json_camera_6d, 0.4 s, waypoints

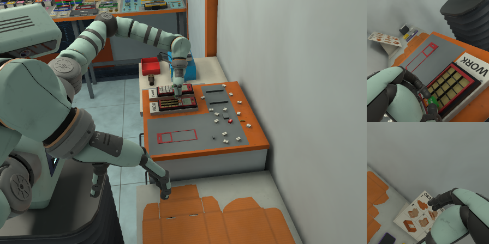R -78 98 472, 4 80 60, 100 -5 0, 81, tips 13 -10 103, 18 89 104, 3 90 105. L -28 -100 1307, -5 80 59, -11 -60 80, 5, tips 14 -25 91, 15 -49 92, 6 -37 58. Base. Camera 1666, -4 -80 -60
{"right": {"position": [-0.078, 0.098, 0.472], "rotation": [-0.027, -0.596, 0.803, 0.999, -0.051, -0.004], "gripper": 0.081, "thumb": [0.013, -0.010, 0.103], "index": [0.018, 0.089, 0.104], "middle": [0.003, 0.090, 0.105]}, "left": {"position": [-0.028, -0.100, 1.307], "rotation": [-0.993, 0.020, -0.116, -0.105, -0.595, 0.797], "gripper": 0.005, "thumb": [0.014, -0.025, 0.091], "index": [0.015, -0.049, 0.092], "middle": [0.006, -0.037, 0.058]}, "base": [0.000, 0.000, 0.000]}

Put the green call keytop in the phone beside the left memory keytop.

{"right": {"position": [-0.077, 0.099, 0.471], "rotation": [-0.027, -0.599, 0.800, 0.999, -0.049, -0.003], "gripper": 0.081, "thumb": [0.013, -0.010, 0.103], "index": [0.018, 0.089, 0.104], "middle": [0.003, 0.090, 0.105]}, "left": {"position": [-0.028, -0.097, 1.310], "rotation": [-0.989, 0.040, -0.144, -0.140, -0.591, 0.794], "gripper": 0.000, "thumb": [0.015, -0.028, 0.090], "index": [0.015, -0.046, 0.091], "middle": [0.006, -0.037, 0.057]}, "base": [0.000, -0.001, 0.000]}
